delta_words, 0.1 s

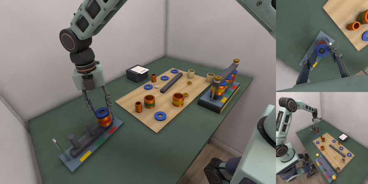R -189 357 409, 0 100 0, 98 0 22, 55. Base. Camera 1276, -5 57 82, 100 9 0

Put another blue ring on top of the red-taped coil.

R down 5 tipaway 0 close 5 B500500500
